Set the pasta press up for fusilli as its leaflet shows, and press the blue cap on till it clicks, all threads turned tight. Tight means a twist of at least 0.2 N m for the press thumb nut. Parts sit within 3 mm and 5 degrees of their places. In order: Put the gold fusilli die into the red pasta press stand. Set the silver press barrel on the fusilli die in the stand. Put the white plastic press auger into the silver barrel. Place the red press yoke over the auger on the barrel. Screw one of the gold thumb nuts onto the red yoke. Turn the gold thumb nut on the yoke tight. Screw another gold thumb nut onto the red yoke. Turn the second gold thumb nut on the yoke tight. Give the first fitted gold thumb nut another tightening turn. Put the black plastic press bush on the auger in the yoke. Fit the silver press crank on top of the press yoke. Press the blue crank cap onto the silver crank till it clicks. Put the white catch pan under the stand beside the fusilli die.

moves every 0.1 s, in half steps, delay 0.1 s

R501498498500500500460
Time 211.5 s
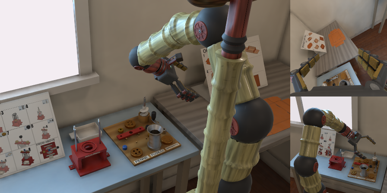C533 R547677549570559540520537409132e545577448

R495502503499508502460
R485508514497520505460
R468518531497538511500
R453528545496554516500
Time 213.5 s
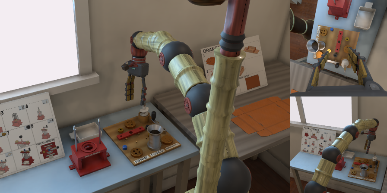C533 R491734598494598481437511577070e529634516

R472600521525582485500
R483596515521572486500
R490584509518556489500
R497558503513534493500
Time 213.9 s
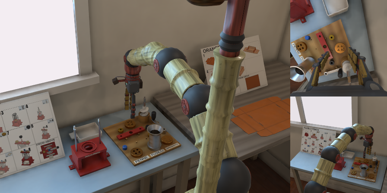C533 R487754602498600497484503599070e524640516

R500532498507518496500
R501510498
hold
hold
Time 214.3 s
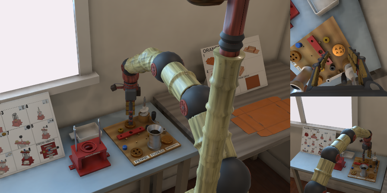C533 R486759603500600500493500600070e523642516

hold
hold
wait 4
R500494494
R500492494
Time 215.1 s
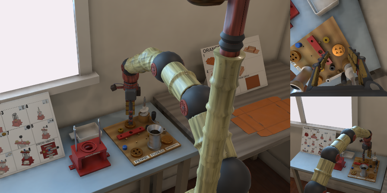C533 R486759603500600500492500600070e523642515

hold
hold
hold
R501506498500498500500
R501516498
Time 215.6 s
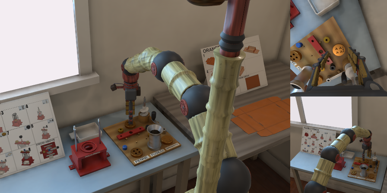C533 R486759602500600500492500600070e523642515

R501530496500498500500
R500534498
R500528498
R500518498
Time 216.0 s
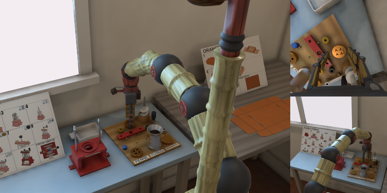C533 R487766603500600499491501600070e523647517

hold
hold
R501496496
R501496496500500500460
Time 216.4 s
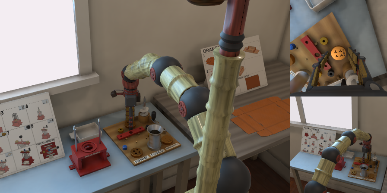C533 R486768603500600500491500600070e523647517

R501496498500500500460
R501496498500500500460
hold
R499496496502500500460
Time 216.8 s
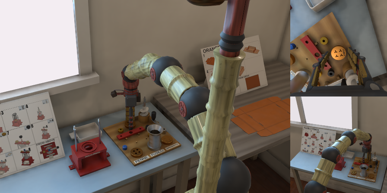C533 R487768603500600500491500600064e523648517

R499494496502500500460
R499494496500500500490
R500496498500500500490
R500494498500500500490
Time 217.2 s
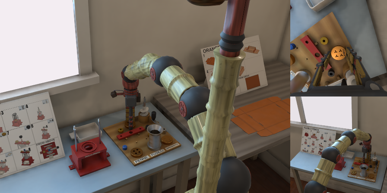C533 R487768602500600500491500600055e523647517

hold
hold
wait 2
R501486496500496500500
R501472496500490500500
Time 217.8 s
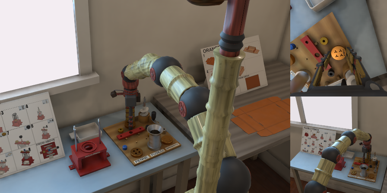C533 R486768603500600500490500600055e523647517

R499442494500476500500
R496416491500458500500
R490392484500438502500
R487384474500424500500
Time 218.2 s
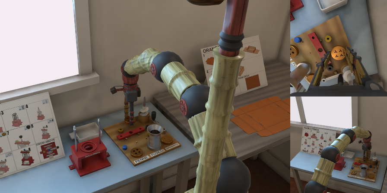C533 R486756601500600500468500595055e524636513

R481382466500416500500
R475386457498412500500
R468392448498412499500
R463398441498412499500
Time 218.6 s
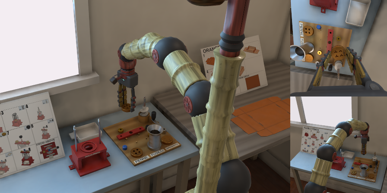C533 R482735595500600501424499565055e524623506

R456408431498412499500
R452416423498412500500
R450428414498412500500
R444440409498412500500
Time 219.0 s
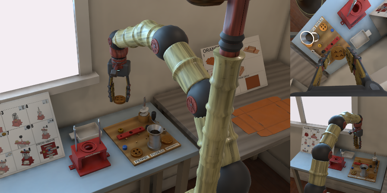C533 R472714580500600501400500497055e522606491

R441454403498412499500
R438466402498412499500
R436484401498412500500
R436500403498412500500
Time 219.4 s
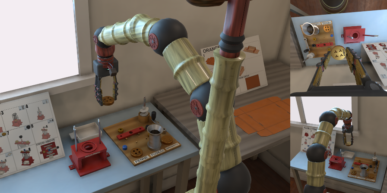C533 R461706562500600501417501444055e519600482

R442520409498414500500
R448538422498418500500
R461560442498422500500
R474578463498424500500
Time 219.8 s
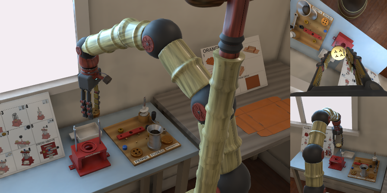C533 R447712542500600501473501404055e513599473

R490596484499424502500
R497604497499430502500
R504600501499446502500
R505584503500466502500
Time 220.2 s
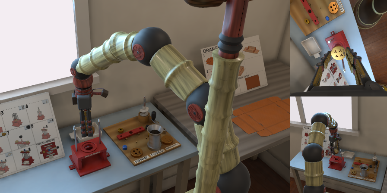C533 R444734539500600499525499403055e507608477

R504556501502484501500
R502528500
R504510499500500500500
hold
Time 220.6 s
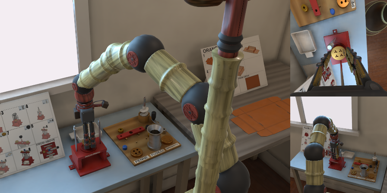C533 R444745539500600500536500407055e505612479

R502498501
hold
hold
hold
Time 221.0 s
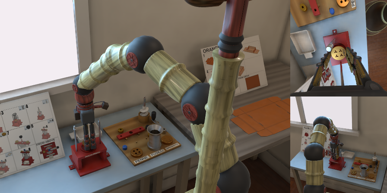C533 R444746539500600500536500407055e504613480

R504494499
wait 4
R504496501
R505496503
hold
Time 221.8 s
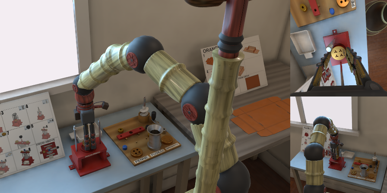C533 R445746539500600500536500407055e505613480

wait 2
R502496500
R500498500
R500500500
R500502500
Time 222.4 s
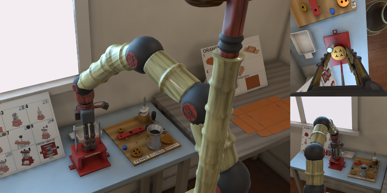C533 R444746540500600500536500407055e504613480

R502504501
R504504501
R504504499
R504504499
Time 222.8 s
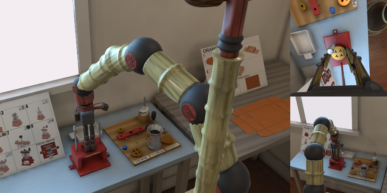C533 R444748540500600500536500407055e504614481

R504502499
R504502499
hold
hold
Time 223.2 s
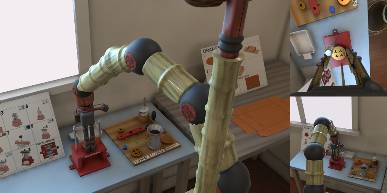C533 R444749539500600500536500407055e503615481

hold
R504498501500500500513
R504496501
hold
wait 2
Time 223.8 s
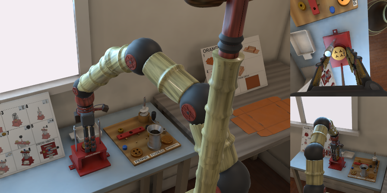C533 R444749540500600500536500407063e504615481

hold
hold
hold
hold
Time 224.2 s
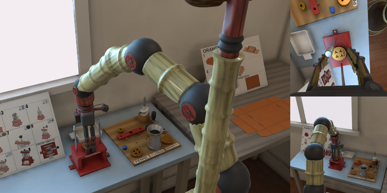C533 R444749540500600500536500407068e504615481

R502486500
R504474501500500500510
R507452504
R515436509
R527420516
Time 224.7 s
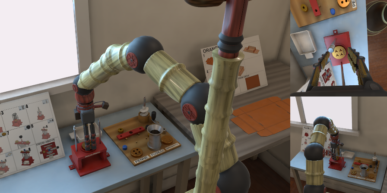C533 R445743540500600500536500407068e506610479

R544416520500498500500
R566420518502490493500
R587432511507482486500
R603452501513468476500
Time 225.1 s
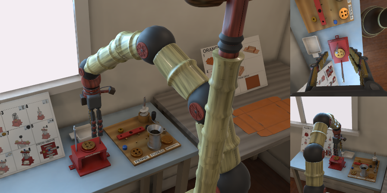C533 R455726544503600502540501408078e515600475

R612472493519458468500
R614496488524452463500
R615514490528448462500
R614536494532448465500
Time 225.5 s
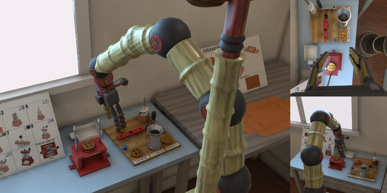C533 R479722543520596520566502425078e522593465

R607548498535448468500
R591556500535450475500
R577556503534454481500
R568560510533458483500
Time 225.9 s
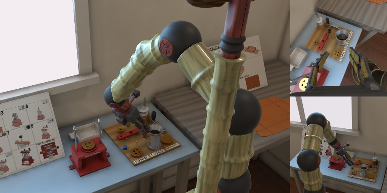C533 R499733543525582551589501454078e528596459

R561564514532460488500
R554566519531462490500
R546562526525468494500
R534556529520474497500
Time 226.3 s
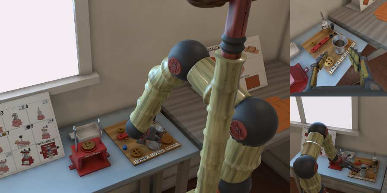C533 R512746547515566574598500481078e534611457

R521540526512484499500
R510524516
hold
R502502500
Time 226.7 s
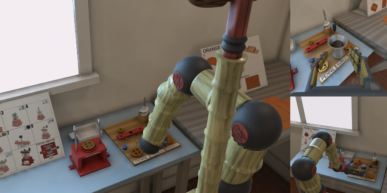C533 R515754553508561579599500490078e536618460

hold
hold
hold
hold
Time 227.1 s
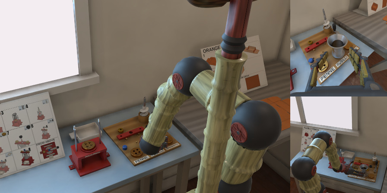C533 R515754552508561579599500490078e536618460

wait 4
R500496498
hold
hold
hold
R502500508e493504514
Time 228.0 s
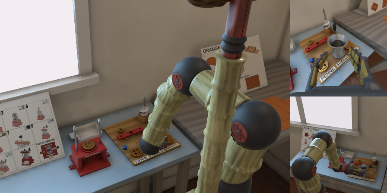C533 R515754552508561579599500490078e536618460

R502506516502500501500
R501516529
R502524534
R505524538
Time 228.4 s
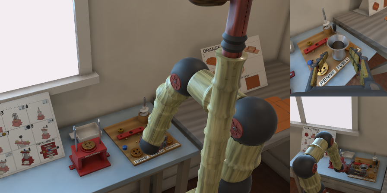C533 R515757558508560580599500490078e535622465

R506522532
R505514521
R503508512
R503502503
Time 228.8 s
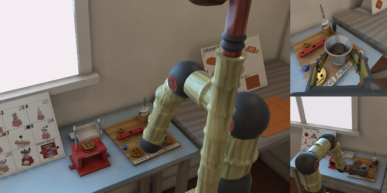C533 R516762564508560580599500490078e534626469

hold
hold
R501496498500500500460
R500496500500500500460
R500496500500500500460
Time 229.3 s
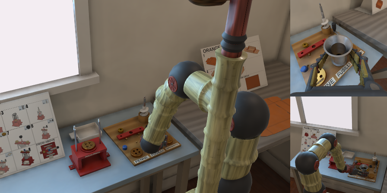C533 R516762564508560580599500490077e534626469

hold
R501498498500500500460
R501498498500500500460
R501498498500500500460
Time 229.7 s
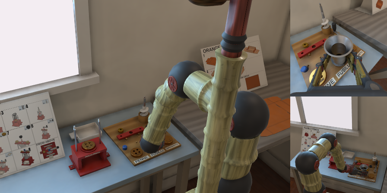C533 R516762564508560580599500490051e534626469

R502496500500500500490
R502496500500500500490
R502496500500500500490
hold
hold
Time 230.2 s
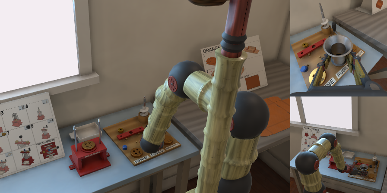C533 R516762564508560579599500490051e534626469

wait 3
R500488498
R500478498
R495460495502496501500
R486446487500490502500
R468434471500482500500
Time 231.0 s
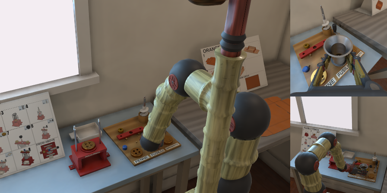C533 R515757563506560580600500492051e536621465

R450432457500476500500
R432440441502470500500
R418450428500464500500
R414460420500462500500
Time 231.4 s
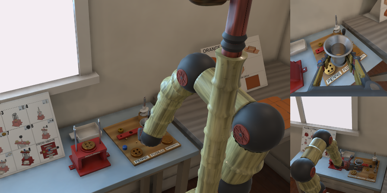C533 R506746555494560580600500507051e539614456

R413466417500462502500
R415474414500462502500
R411478417500462502500
R405484427500466500500
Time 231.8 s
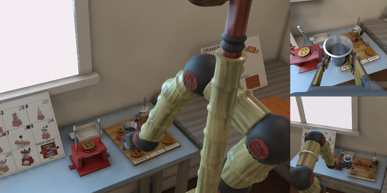C533 R487739538473560576594500533051e542608445

R398488439498474500500
R393490461498484500500
R395492483
R411496508500496502500
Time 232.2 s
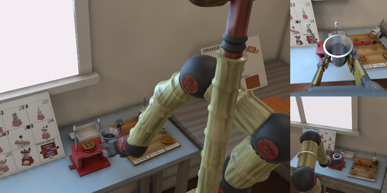C533 R463737524460560569587499550051e534608443

R433496527
R454494540
R470494545
R478494543
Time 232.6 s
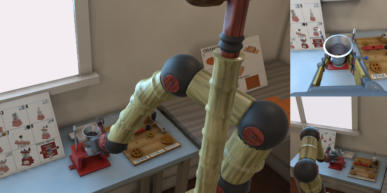C533 R450738529459560569586500551051e528610447

R482494535
R488494526
R492494518
R496492509
